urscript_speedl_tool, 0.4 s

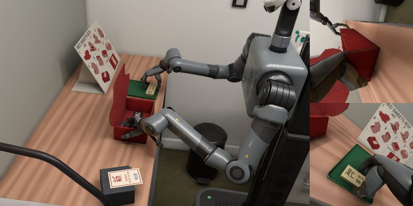R 35 902 1478, 0 100 0, -98 0 20, 57, tips 17 10 123, 27 83 124, 6 83 124, -16 84 121. L -77 894 1055, -77 63 5, -14 -9 -99, 24, tips 17 -26 124, 25 -67 124, 6 -67 125, -14 -67 121. Base. Camera 931, 3 56 82, 100 -6 0

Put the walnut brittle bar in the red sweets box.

speedl(in_tool([0.000, 0.038, 0.005, 0.00, 0.00, 0.00]), a=5) # right
rq_move(104) # right
set_thumb([0.000, 0.000, 0.000]) # right
set_index([0.000, 0.000, 0.000]) # right
set_middle([0.000, 0.000, 0.000]) # right
set_ring([0.000, 0.000, 0.000]) # right
speedl(in_tool([0.000, 0.000, 0.000, 0.00, 0.00, 0.00]), a=5) # left
rq_move(191) # left
set_thumb([0.000, 0.000, 0.000]) # left
set_index([0.000, 0.000, 0.000]) # left
set_middle([0.000, 0.000, 0.000]) # left
set_ring([0.000, 0.000, 0.000]) # left
set_base([0.000, 0.000, 0.000])
